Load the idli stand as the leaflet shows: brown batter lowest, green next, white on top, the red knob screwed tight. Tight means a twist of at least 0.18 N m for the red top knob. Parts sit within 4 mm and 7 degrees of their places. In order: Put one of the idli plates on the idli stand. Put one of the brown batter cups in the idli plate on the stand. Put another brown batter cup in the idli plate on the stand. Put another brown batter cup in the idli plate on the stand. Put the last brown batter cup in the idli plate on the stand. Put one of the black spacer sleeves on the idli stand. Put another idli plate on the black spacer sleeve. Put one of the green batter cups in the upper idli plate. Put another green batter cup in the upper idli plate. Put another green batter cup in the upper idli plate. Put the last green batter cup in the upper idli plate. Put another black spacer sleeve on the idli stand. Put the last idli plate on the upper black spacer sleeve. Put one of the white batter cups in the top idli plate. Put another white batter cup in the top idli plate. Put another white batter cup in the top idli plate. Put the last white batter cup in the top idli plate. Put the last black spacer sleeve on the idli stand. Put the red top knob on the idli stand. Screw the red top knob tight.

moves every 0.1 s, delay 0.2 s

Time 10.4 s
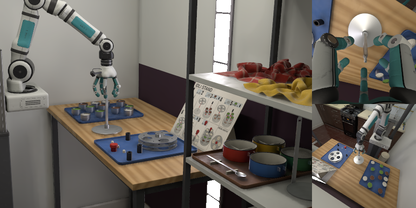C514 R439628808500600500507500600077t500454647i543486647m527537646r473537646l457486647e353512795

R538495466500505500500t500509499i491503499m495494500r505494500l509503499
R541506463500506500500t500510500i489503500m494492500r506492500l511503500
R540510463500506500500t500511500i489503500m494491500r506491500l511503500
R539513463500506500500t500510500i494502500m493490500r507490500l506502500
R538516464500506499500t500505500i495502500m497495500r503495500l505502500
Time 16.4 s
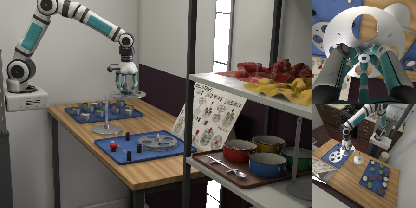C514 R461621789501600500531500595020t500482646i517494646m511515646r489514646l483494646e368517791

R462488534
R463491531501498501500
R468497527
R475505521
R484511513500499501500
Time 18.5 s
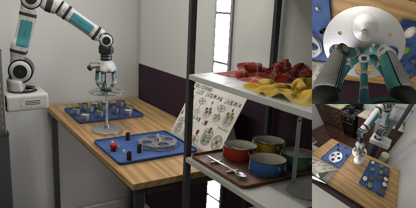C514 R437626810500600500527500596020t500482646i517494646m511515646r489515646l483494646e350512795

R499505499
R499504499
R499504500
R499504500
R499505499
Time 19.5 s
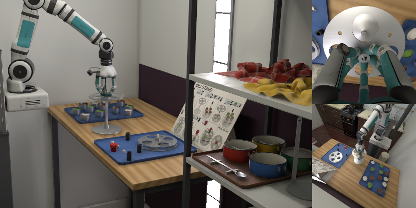C514 R438631810500600500527500596020t500482646i517494646m511515646r489515646l483494646e353513795

hold
hold
R500499499
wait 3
R499505498504500498500t500511494i485507491m491486492r510487492l517503490
R499511497509500497500t500509495i487506493m493488494r508490494l515502492
R499513497512500497500t500508496i489506494m494490495r507492495l512501493
R499513497513500496500t500507497i491505495m495491495r506492495l511501494
R499512497513500496500t500506497i492505495m495492495r505493496l510501495
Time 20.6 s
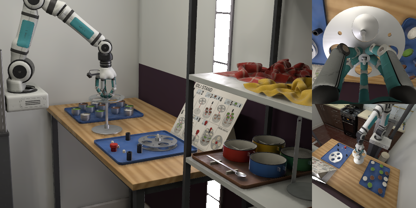C514 R438635809502600508527491596021t500482646i517494647m511515647r489515647l483494646e354513794

R499511497513500496500t500505497i493504496m496493496r505494496l509501496
R499515498513500496500
R499519499514500496500t500501500i493501497m494491495l506501497
R499521499514500496500m494491495r505491495
R499517498514500496500i493501497m494493496r505493496l506502497
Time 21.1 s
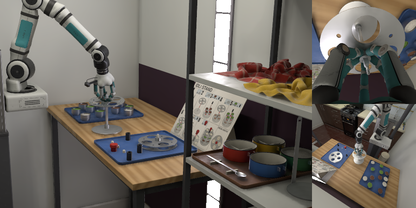C514 R437640809509595531525467591023t500484644i518496646m512518648r488517648l483495646e357513791

R500526500511500497500m494491495r505491495
R501536501509500498500i494499498r505490495
R500535501i494500498
R500535501m493492495r506492495
R500531501m493493495
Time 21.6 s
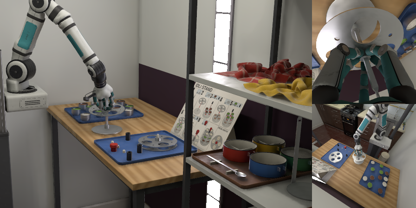C514 R437652808514586549523449583023t500485643i518496646m514518648r487518648l483495646e369518786

R500525501i494502497r506493496
R500517501
R500512501i495502497m499498499r500499499l504502498
R500506501t500501500i498501499m501501501r499501501l501500500
Rt500499500i501500500m503502502r498503501l499500500
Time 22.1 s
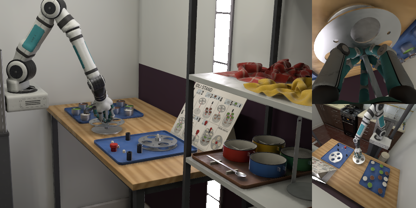C514 R437666808514586549523449583017t500483645i518494646m510514645r491513645l483494646e380523785

Rm503503501r498503501l499500500
Rt500499500i501500500m503503501r498503501l499500500
Rt500499500i501500500l499500500
Rt500498499i503499499m503503500r497503500l497499499
Rt500497499m502503500l497499500
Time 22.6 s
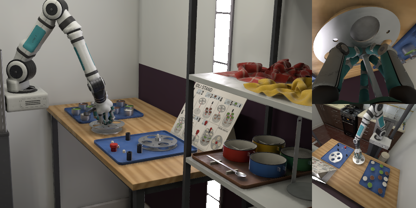C514 R437667809514586549523449583024t500481646i519494647m513516647r489516646l482493647e380524785

Ri502499500
Ri502499500m501502500r499502500l498499500
Rt500499501m500501500l498500500
Rt500499501i501500500
hold
Rt500498501
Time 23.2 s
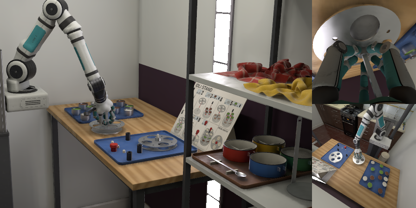C514 R437667809514586549523449583032t500478645i523493646m515520647r486520646l477493646e380524785

hold
R499497499t500495502i503499500m501502500r498502500l497499500
R498484496498499500500t500490502i506498500m503505500r496504500l494498500
R499469494496498501500t500486501i509497500m505507499r494507500l491497500
R504459502493497501500t500489500i510497501m506509500r494509501l490497501
R511457513489496502500t500491499i511496500m507509500r493509500l489496500
R520463529486494502500i509497500m505507500r495507500l491497500
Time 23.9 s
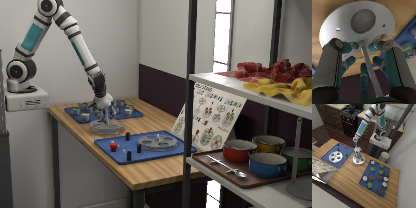C514 R438656808512589545521454586051t500464647i531490646m519526646r481526647l469490646e370518787

R526472540485494502500t500497500
R528480547484494502500
R527485549484494501500l499500500
R523490552485494501500
R518494554485495501500
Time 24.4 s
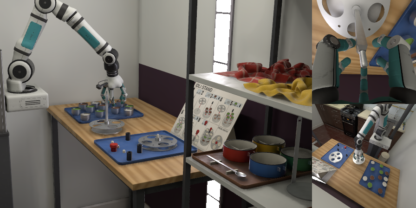C514 R450642828506598519512481597066t500459647i540487646m524533646r476533647l460487646e368518799

R511499555485495500500
R504504556487495499500
R497510555491496499500
R491515553495497499500
R486518550498499500500
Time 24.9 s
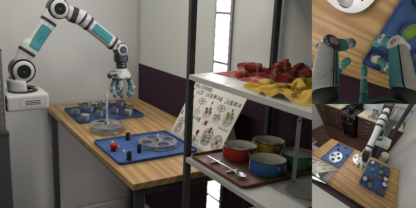C514 R455643857505600494503506600066t500459647i540487646m524533646r476533647l460487646e377526817

R482520548
R481521545
R481521541
R483519534
R487516526
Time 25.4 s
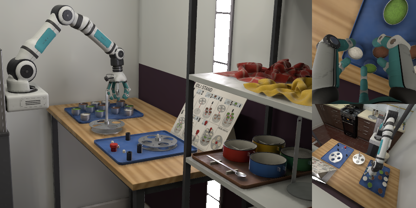C514 R446654883505599491502508600066t500459647i540487646m524533646r476533647l460487646e379534832

R492512517
R496509509
R498505503
hold
hold
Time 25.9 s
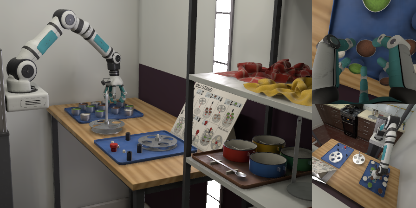C514 R442661892505600492502508600066t500459647i540487646m524533646r476533647l460487646e380539838

R499498499
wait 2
R500509499
R500518499
R500522499
R500519499t500502500i499500500m499499500r501499500l501500500
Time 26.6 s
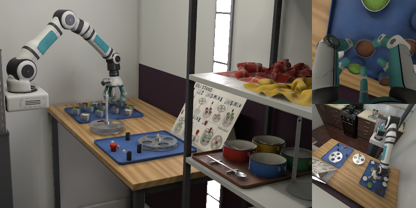C514 R442664892505600492502508600066t500459647i540487646m524533646r476533647l460487646e381541839

R500514499t500505500i496501500m497497500r503496500l505501500
R499509499t500505500
R499504499t500505500i496502500m498496500r503496500l504502500
Rt500505500i496502500m498496500r503496500l504502500
Rt500503500i496501500m498496500r503496500l504502500
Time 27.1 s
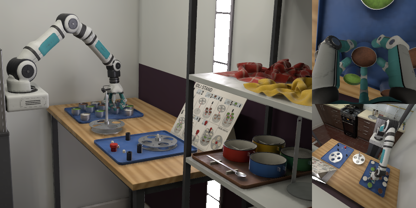C514 R442672892505600492502508600058t500464647i537488646m522531646r478530647l464488646e383544841

Rt500500499i496501500m497497500r500500499l505501500
Rt500499499i496501500m500501500r500500499l500499500
Rt500505498i496501498m497496498r504495498l505502498
R499498497t500511497i490503496m493490496r508488496l512504495
R498490489t500515495i484505493m489485493r512483493l519507492
R496481478t500515495i483506493m489484492r512483492l519506492
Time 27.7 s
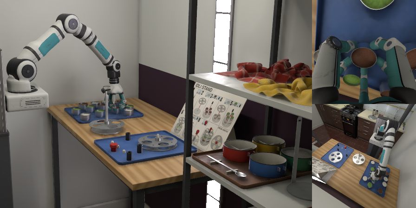C514 R442672892505600492502508600054t500465646i533489646m521528646r479528646l466489647e383544841

R493478463t500514495
R490480451500499500500
R489483446i483505493
R489484446
R489486446
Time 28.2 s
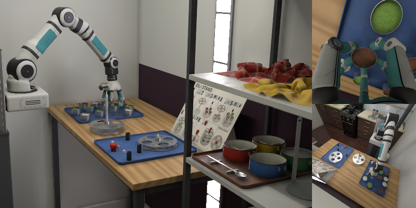C514 R439664875506600493501507600052t500467646i532490646m520527646r480528646l468490646e377531828

R488487445499499500500
R488489444
R489490445
R490492447
R490495450499499500500
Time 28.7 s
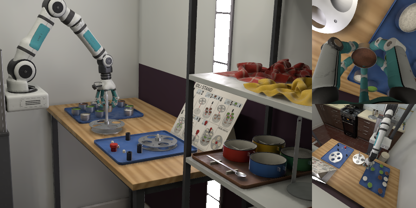C514 R433657846506600493500507600051t500467646i532490646m520527646r480528646l468490646e369520812

R491497458
R492498466
R495498476
R496499484
R498499492500500500500
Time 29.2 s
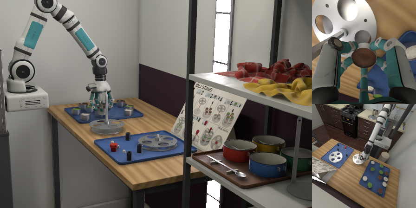C514 R429655824506600492499508600051t500467646i532490646m520527646r480528646l468490646e363516803

hold
R500499499
hold
R499501499
R499510499
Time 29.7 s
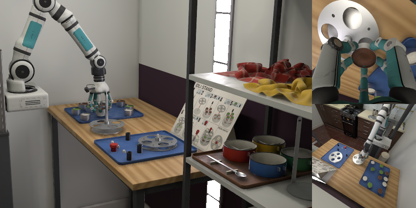C514 R429655821506600492499508600051t500467646i532490646m520527646r480528646l468490646e363516802

R499519498r510483492l517507492
R500522499
R500520499
R499516499
R499511499t500510497i487504495m491488495r508487495l513505495
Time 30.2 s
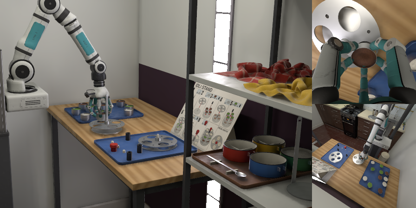C514 R429664821506600492499508600051t500467646i532490646m520527646r480528646l468490646e370519805

R499505499t500503499i496501499m497496499r503496499l505502499
Rt500499500i501500500m501500500r500501500l499500500
hold
Rt500499500m500500499r500500499
Ri501500500m500501500r499500500l500500499
Rt500497500i503499500m501502500r498502500l498499500
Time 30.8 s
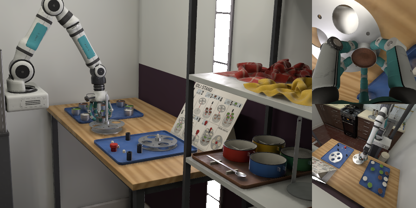C514 R429668821506600492499508600056t500464647i534489646m521529646r479529647l466489646e372520806

Rt500496500i504499500m502503500r498503500l497499500
Rt500498500i502499500l497499500
Rt500499500m501501500r499501500
hold
Ri501500500
Rt500499500
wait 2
R498487501
R496476506
